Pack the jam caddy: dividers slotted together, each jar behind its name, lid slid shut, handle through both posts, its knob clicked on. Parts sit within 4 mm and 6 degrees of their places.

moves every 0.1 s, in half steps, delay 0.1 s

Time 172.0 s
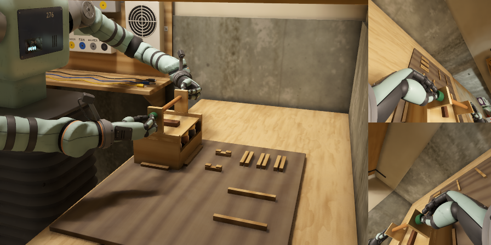C520 R475577479534501594592517466002t513532604i520546606m505547605e377552414 L499577543465500406415458532000t513466604i520454605m506454605e447557647

hold
R499498501
hold
hold
R500498506 L496498496
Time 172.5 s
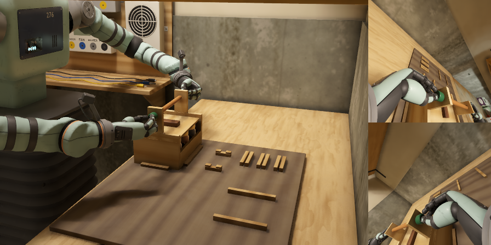C520 R475577479534501594592517466002t513532604i520546606m505547605e377552414 L499577543465500406415458532001t512467604i520453606m506453606e447557647

R499498510 L494498492
R500498511501502499500 L494498492
R502498510 L496498493
R502498510 L494496492
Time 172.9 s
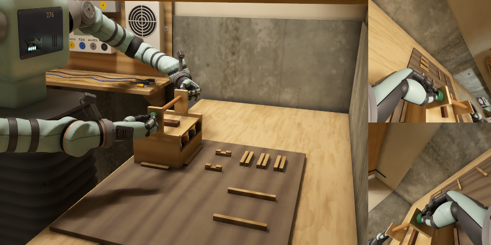C520 R476577481535500594592517465001t513532604i520546606m505546605e376555416 L499577542465500406415458532001t512467604i520454606m506454605e447557646

R500498511 L493496490
R500498514m500502502 L491496486
R502498518m500503502 L488496483m499499500
R504498523 L487498482i501498500
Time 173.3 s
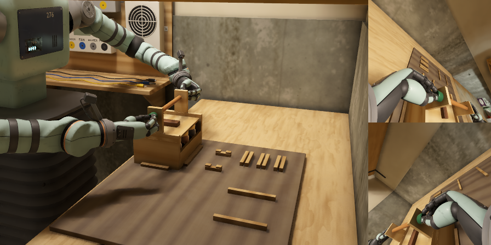C520 R476577481536500593592517465002t513532604i520546606m505545604e376557416 L499577541466500406415458531001t512468605i520455605m506455605e448556646

R504498525 L485498478t501500500
Ri499500500m500504503 Lm500498501
R506498525i499500499
Rt500500501i499499499 Li501497502m501497502
